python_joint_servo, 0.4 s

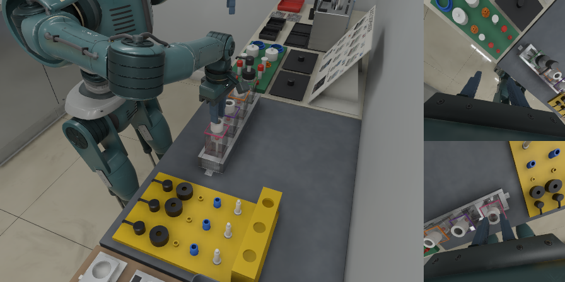R joints 95 21 -108 110 -91 74 -81, 372 -37 188, 0 0 -100, -18 -98 0, 24. L joints 109 109 -91 135 -83 106 -126, 239 419 316, 1 1 -100, 47 -89 0, 56. Torso joints 469. Base. Camera 629 -689 740, -28 68 -68, 92 39 0
right.servo_j([1.650, 0.371, -1.877, 1.925, -1.597, 1.286, -1.411])
right.gripper.move(0.024)
left.servo_j([1.895, 1.905, -1.581, 2.351, -1.444, 1.852, -2.195])
left.gripper.move(0.056)
torso.move(0.469)
base.move(0.000, 0.000, 0.000)

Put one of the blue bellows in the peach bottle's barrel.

right.servo_j([1.615, 0.576, -1.930, 1.911, -1.647, 1.247, -1.617])
right.gripper.move(0.034)
left.servo_j([1.895, 1.907, -1.581, 2.350, -1.445, 1.852, -2.197])
